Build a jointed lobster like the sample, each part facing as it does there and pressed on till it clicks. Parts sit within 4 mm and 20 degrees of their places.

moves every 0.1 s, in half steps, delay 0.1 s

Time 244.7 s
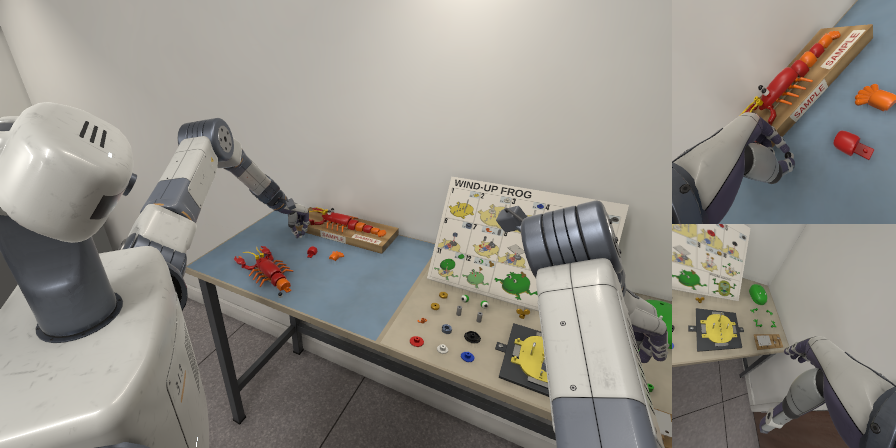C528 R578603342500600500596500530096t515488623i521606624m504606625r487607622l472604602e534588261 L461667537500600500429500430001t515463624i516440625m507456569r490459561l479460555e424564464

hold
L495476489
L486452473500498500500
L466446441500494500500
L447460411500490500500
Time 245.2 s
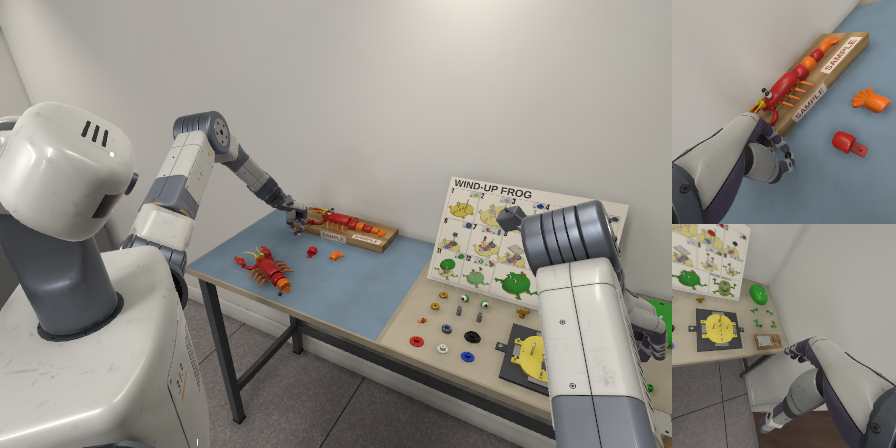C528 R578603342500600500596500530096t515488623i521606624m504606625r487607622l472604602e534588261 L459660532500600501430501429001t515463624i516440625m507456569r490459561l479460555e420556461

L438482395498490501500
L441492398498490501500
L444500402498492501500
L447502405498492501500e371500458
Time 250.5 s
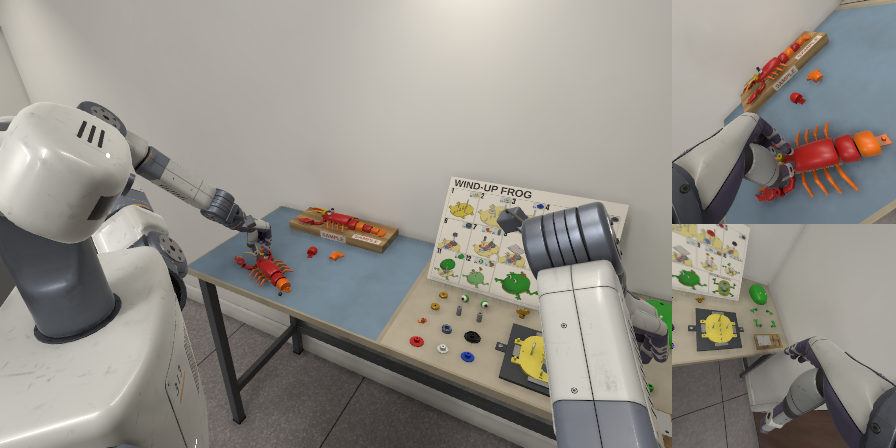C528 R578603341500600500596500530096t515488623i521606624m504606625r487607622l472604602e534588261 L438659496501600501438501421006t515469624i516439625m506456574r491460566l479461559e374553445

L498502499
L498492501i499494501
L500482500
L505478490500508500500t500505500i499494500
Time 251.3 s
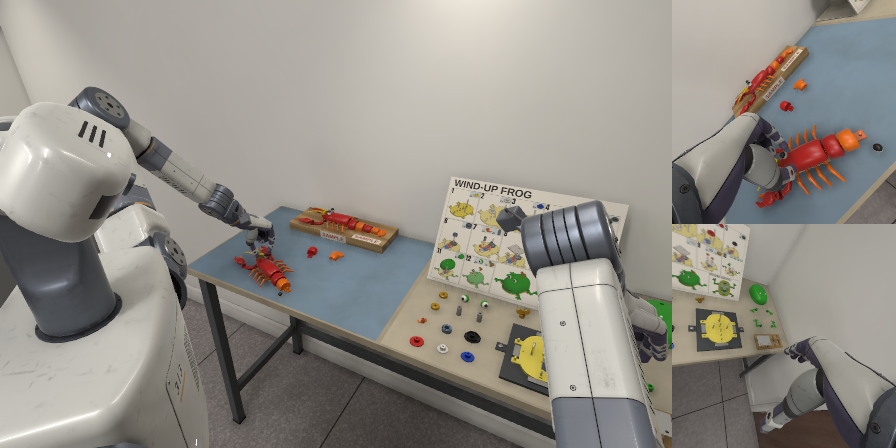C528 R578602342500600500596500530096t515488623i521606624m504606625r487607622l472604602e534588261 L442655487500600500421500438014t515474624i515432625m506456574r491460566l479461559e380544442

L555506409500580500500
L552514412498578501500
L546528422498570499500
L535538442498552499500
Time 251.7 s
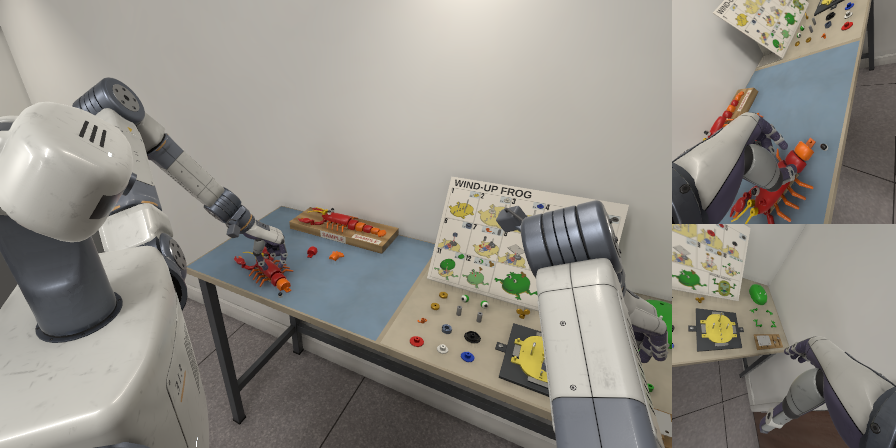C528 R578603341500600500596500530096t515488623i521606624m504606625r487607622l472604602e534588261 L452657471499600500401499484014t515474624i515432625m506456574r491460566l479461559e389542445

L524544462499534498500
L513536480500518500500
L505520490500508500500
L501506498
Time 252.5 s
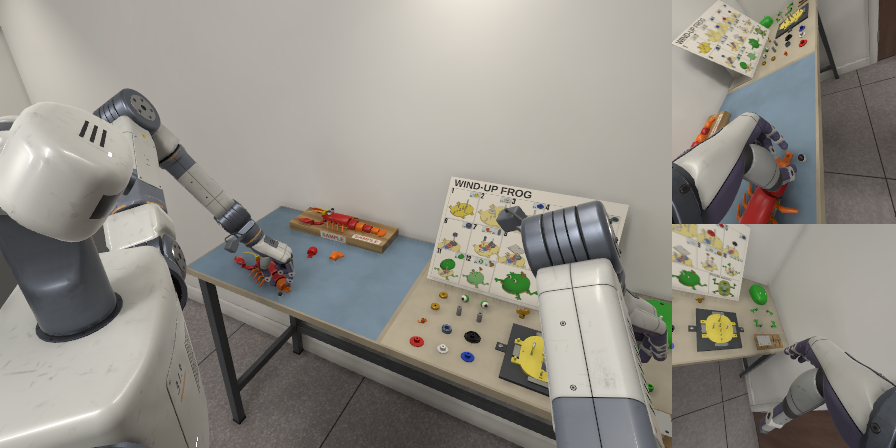C528 R578603342500600500596500530096t515488623i521606624m504606625r487607622l472604602e534588261 L455664465500600500400500501014t515474624i515432625m506456574r491460566l479461559e390548450

L498530486
L499528490
L498524494
L499518498
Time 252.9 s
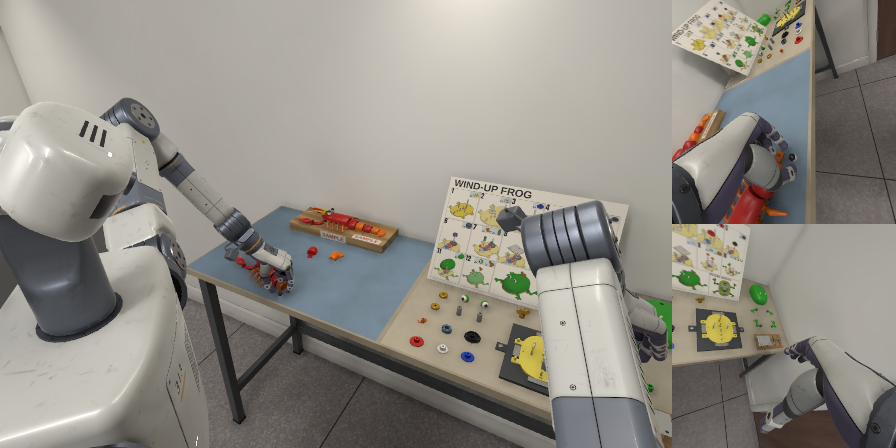C528 R578603342500600500596500530096t515488623i521606624m504606625r487607622l472604602e534588261 L455670463500600499400500501014t515474624i515432625m506456574r491460566l479461559e387554453

L500512500
hold
hold
Lt500496500i500504500
hold
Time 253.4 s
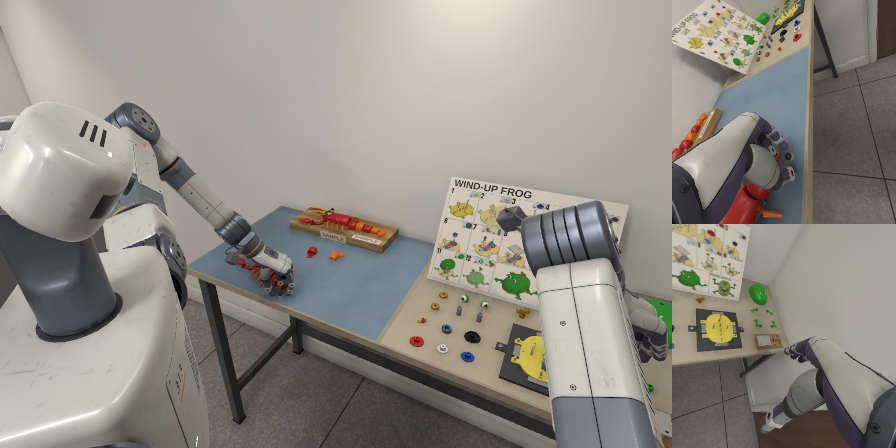C528 R578603342500600500596500530096t515488623i521606624m504606625r487607622l472604602e534588261 L455671463500600500400500501014t515474624i515433625m506456574r491460566l479461559e387555454

Li500505500
Lt500497500i500505500
Lt500497500i500505500
Li501505500
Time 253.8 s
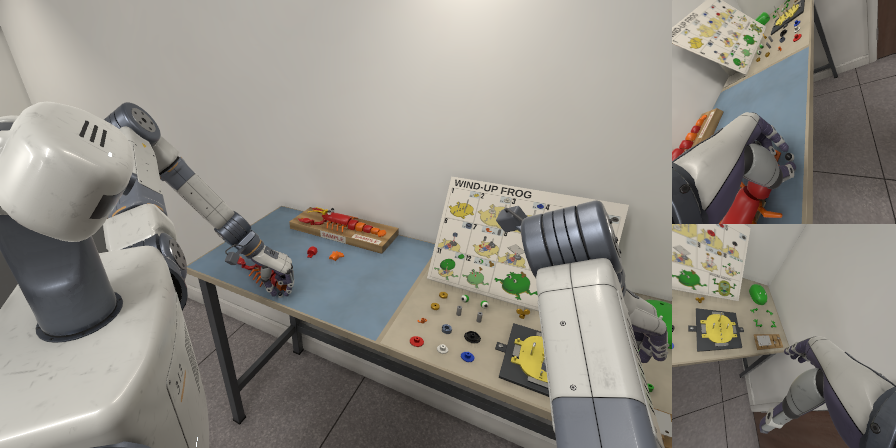C528 R578603342500600500596500530096t515488623i521606624m504606625r487607622l472604602e534588261 L455671463500600500400500500006t515469624i515438626m506456574r491460566l479461559e387555454

Lt500497501i501506500
Lt500497501i501506500
Lt500496500i500507500
Lt500498499i500504499
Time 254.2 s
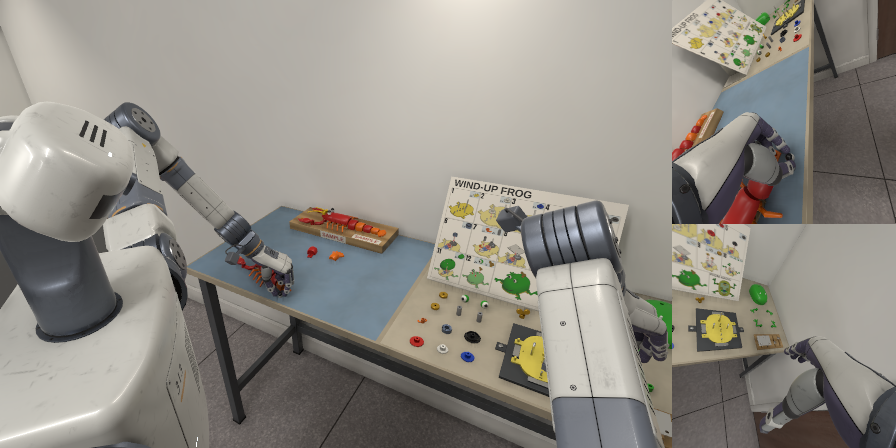C528 R578603342500600500596500530096t515488623i521606624m504606625r487607622l472604602e534588261 L455671463500600500400500500003t515467625i516442626m506456574r491460566l479461559e387555454

L498500501t501495498i501506497m500500498r500499498l500500499
L500496500m500500497r500500497l500500498
L500488500m500500497l500500497
L500482500m500500497r500500497
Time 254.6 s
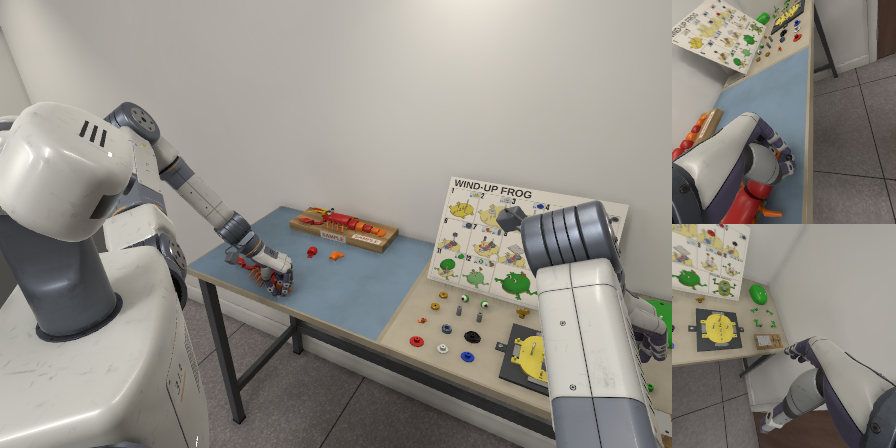C528 R578603342500600500596500530096t515488623i521606624m504606625r487607622l472604602e534588261 L454670463500600500400500500002t515467624i516443626m506456572r491460564l479461558e387554453

L500478500
L499484498t500495499m500500498l500499499
Li501504499r499499499
hold
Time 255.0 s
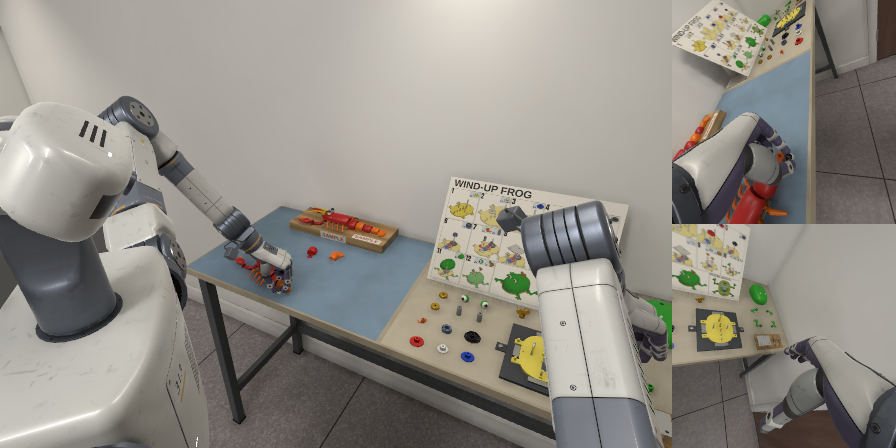C528 R578603342500600500596500530096t515488623i521606624m504606625r487607622l472604602e534588261 L454667463500600500400500500002t515467624i516443625m506456569r491460562l478460556e388551451

hold
L495480512
L485460527500502500500
L468452555500506500500
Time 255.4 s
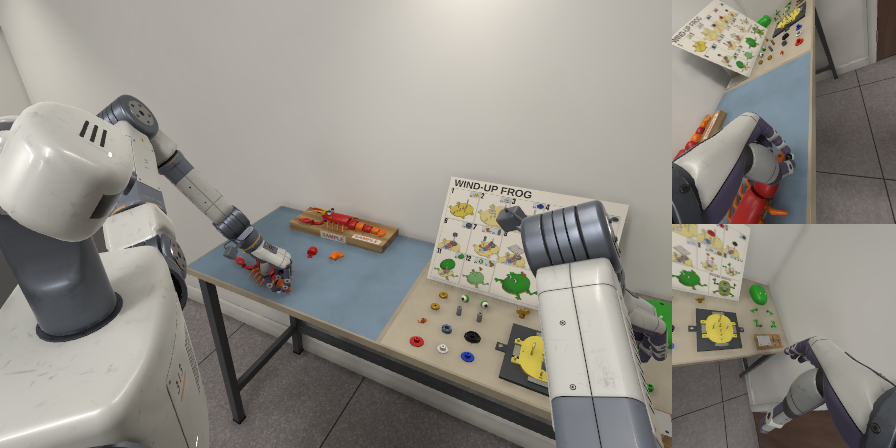C528 R578603342500600500596500530096t515488623i521606624m504606625r487607622l472604602e534588261 L454665464500600500400500501002t515466625i516443626m506456569r490459561l478460555e389547450

L455460575500510500500
L444474595500510500500
L440488601500512500500
L442498596500510500500
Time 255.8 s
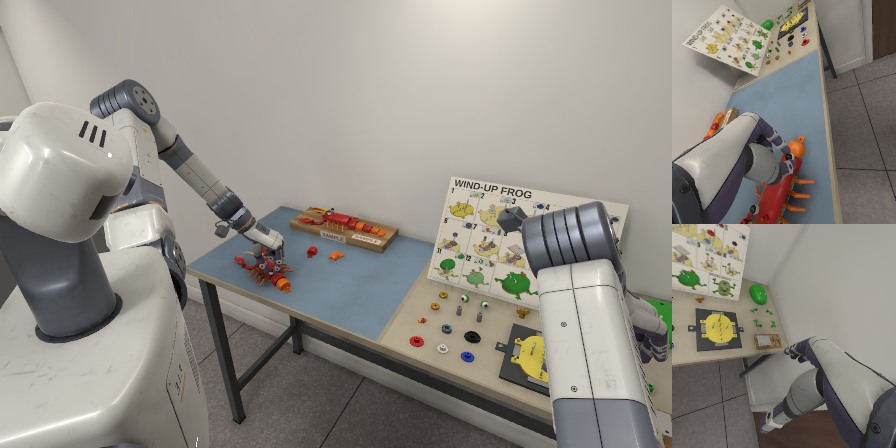C528 R578603341500600500596500530096t515488623i521606624m504606625r487607622l472604602e534588261 L446658479500600500400500506002t515466625i516443626m506456569r490459561l478460555e394543448

L451504581500510500500
L462504563500508500500
L472504548
L483502528
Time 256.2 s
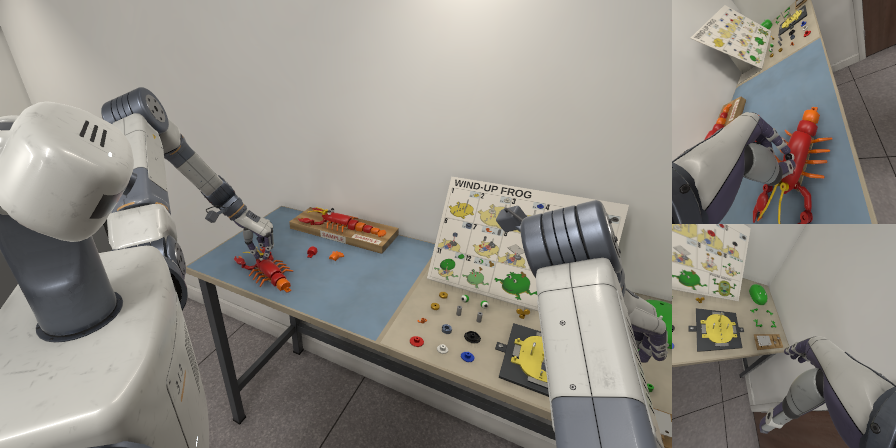C528 R578603342500600500596500530096t515488623i521606624m504606625r487607622l472604602e534588261 L437658493500600499401500513002t515466625i516443626m506456569r490459561l478460555e395548453

L493502510502502499500
hold
hold
hold
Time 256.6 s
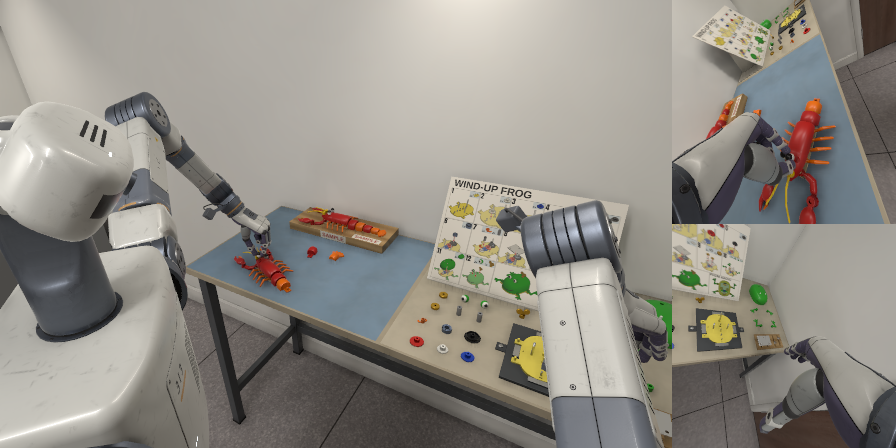C528 R578603341500600500596500530096t515488623i521606624m504606625r487607622l472604602e534588261 L436659496501600500401500514002t515466625i516443626m506456569r490459561l478460555e394549453

L500506500
L502512499
L500514500
L500510500
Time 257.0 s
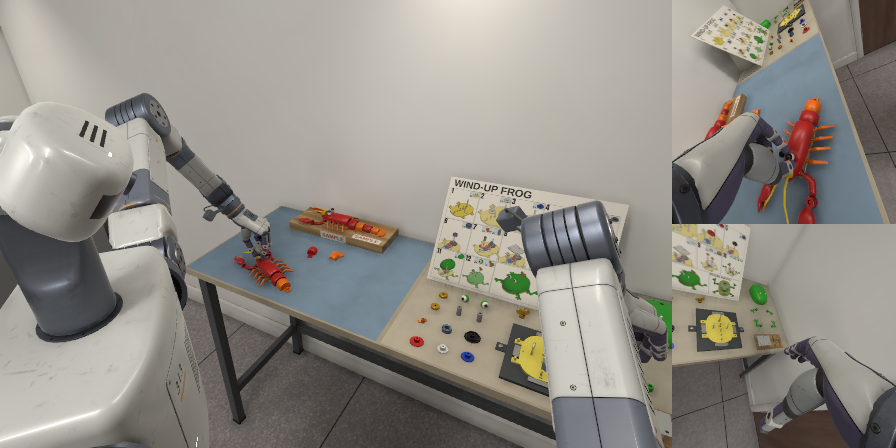C528 R578603342500600500596500530096t515488623i521606624m504606625r487607622l472604602e534588261 L436660496501600500401501514002t515466625i516443626m506456569r490459561l478460555e394550454

L500508500
hold
hold
hold
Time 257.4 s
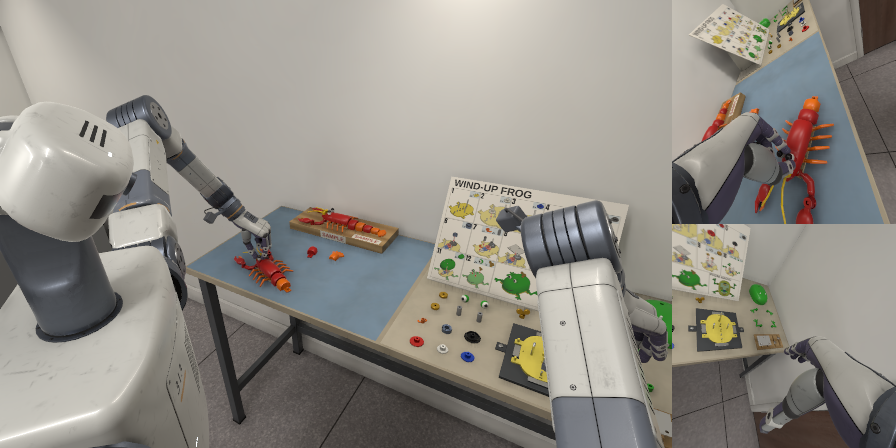C528 R578603342500600500596500530096t515488623i521606624m504606625r487607622l472604602e534588261 L436661496501600500401500514002t515466625i516443626m506456569r490459561l478460555e394551454

Lt501496499i500503499
Lt500499500i500501500
Lt500501500i500499500
Lt500503500i500497500
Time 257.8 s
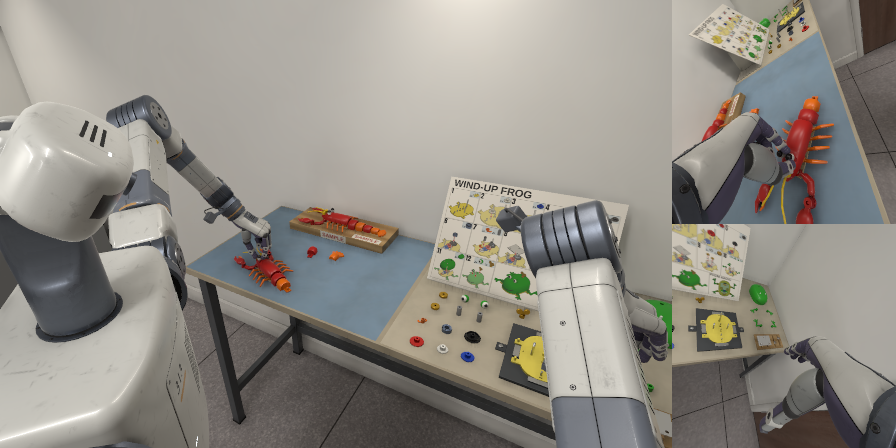C528 R578603342500600500596500530096t515488623i521606624m504606625r487607622l472604602e534588261 L436661496500600500401500514004t515467625i516442626m506456569r490459561l478460555e394551454

Lt500504500i500496500
Lt500503500i500497500
Lt500500499i499497500m500500502r500500502l500500501
Lt500499500m500501503l501501503
Li499499500m500501504r500500502
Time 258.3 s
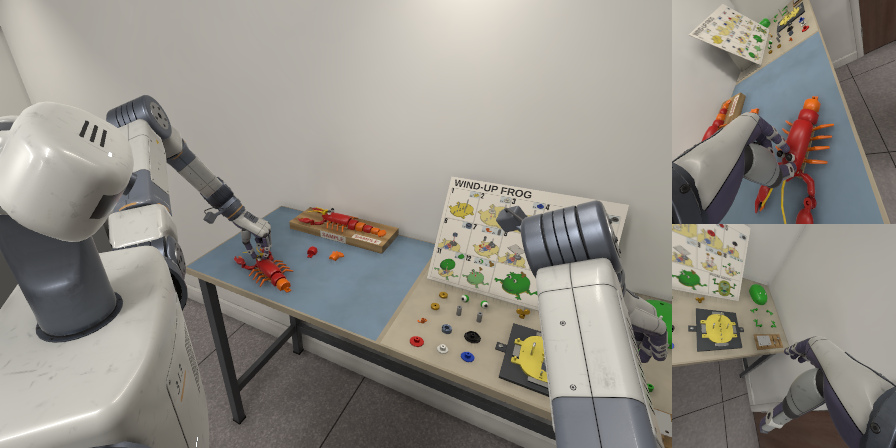C528 R578603342500600500596500530096t515488623i521606624m504606625r487607622l472604602e534588261 L436661496500600500401500514008t515470624i516438626m506456570r490459563l478460557e394551454

L498500501t500499500r500500502l501501503
Lm500500502r500500502
L496492501r500500502l500500501
L498486501
